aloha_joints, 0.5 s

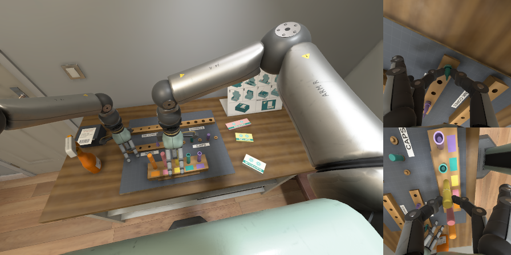R joints 105 9 -111 107 -68 11 10, 435 6 177, -3 1 -100, -100 6 3, 13, tips 0 -16 145, 23 98 133, 0 15 146, -23 99 133. L joints 94 32 -125 80 -59 12 -20, 577 254 58, -5 -3 -100, 93 35 -6, 7, tips 0 14 144, 23 -88 140, 0 -10 146, -23 -78 145. Torso joints 841. Base. Camera 132 -12 713, 62 -11 -78, -17 -98 0
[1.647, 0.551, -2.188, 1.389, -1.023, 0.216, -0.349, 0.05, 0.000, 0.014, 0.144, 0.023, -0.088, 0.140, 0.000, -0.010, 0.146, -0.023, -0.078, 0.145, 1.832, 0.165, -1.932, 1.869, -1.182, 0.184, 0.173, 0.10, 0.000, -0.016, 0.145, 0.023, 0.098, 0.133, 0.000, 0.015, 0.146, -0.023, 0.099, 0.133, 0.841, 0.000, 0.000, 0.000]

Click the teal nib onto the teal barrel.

[1.646, 0.551, -2.188, 1.389, -1.023, 0.216, -0.348, 0.00, 0.000, 0.000, 0.138, 0.023, -0.089, 0.140, 0.000, 0.012, 0.135, -0.023, -0.079, 0.144, 1.844, 0.169, -1.921, 1.873, -1.191, 0.197, 0.176, 0.00, 0.000, -0.002, 0.138, 0.023, 0.086, 0.141, 0.000, -0.007, 0.136, -0.023, 0.090, 0.139, 0.841, 0.000, 0.000, 0.000]
